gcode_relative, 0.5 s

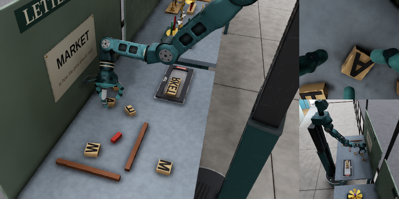R 519 120 897, 0 0 -100, 36 -93 0, 69, tips 0 -43 152, 37 21 152, -37 21 152. Base. Camera -52 845 1674, 34 -68 -65, -88 -48 4

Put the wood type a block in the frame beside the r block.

G91 G1 X0.4 Y0.4 Z-21.1 A0.5 B0.2 C0.0 S49.5
M100 (thumb) 0.0 7.8 -1.0
M100 (index) -6.3 -4.3 0.1
M100 (middle) 7.3 -3.9 0.1
